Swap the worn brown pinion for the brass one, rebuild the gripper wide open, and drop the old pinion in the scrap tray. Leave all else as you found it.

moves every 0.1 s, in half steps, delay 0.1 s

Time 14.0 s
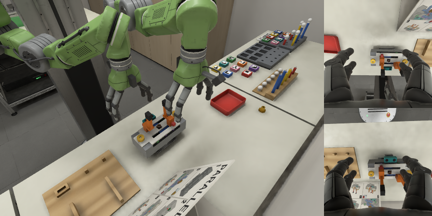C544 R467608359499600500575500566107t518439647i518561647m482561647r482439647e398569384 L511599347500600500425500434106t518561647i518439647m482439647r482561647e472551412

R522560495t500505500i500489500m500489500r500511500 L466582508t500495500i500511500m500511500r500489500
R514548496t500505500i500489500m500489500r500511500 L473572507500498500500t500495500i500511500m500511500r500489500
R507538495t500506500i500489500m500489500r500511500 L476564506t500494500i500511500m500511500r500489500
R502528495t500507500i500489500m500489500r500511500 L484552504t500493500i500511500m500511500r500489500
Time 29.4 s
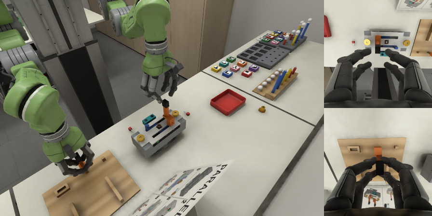C544 R431622315501600500575499567004t518492645i518512646m482504646r482495647e384570376 L492597363503600497425500434030t518523646i518477646m482477646r482523646e459561430

hold
R497504503 L499510503
R494510502497500499500 L501524502e497508503
R494516502e495504504 L501538502500498500500e498514505
R498516501e499498503 L501544502e498522505
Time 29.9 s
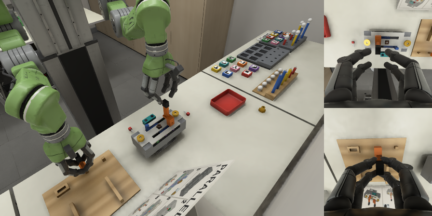C544 R430624316501600499575500567004t518492645i518512646m482504646r482495647e383571377 L492600363503600497425500434030t518523646i518477646m482477646r482523646e458563430

R499510503 L501544502
L502536499
R499500503 L500526500
L501516502
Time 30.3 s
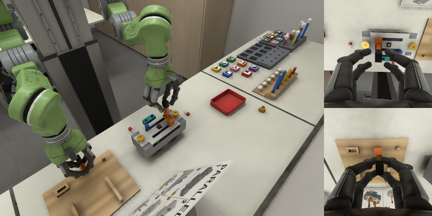C544 R430625316501600499575500567004t518492645i518512646m482504646r482495647e383571377 L492609362502600498426500433030t518523646i518477646m482477646r482523646e458567431

hold
hold
hold
R500506500502498499500
